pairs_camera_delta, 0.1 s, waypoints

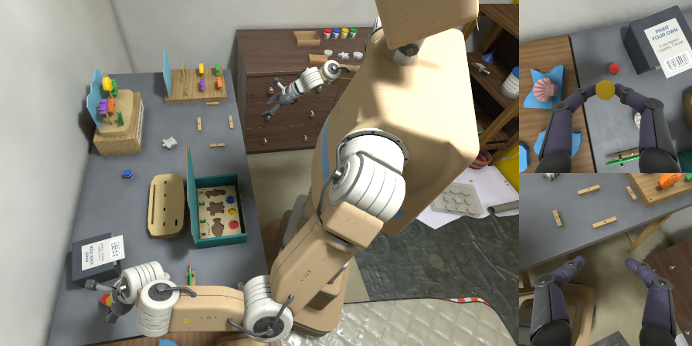R 31 -266 1202, -67 30 68, 27 -76 59, 60, tips 0 -39 146, 0 38 147. L -368 323 732, -58 46 67, 1 -82 57, 20, tips 0 19 146, 0 -18 146. Base. Camera 926, 7 -60 -80

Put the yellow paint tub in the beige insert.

R: position x=+0 y=+0 z=+0 rotation rx=+0.0 ry=-0.3 rz=-0.3 grip=+1 thumb thumb_x=+0 thumb_y=+0 thumb_z=+0 index index_x=+0 index_y=+0 index_z=+0 | L: position x=+71 y=-1 z=+37 rotation rx=+2.9 ry=-2.6 rz=+0.4 grip=-14 thumb thumb_x=+0 thumb_y=-11 thumb_z=-4 index index_x=+0 index_y=+17 index_z=-6 | base forward=+0 left=+0 turn_left=+0.0
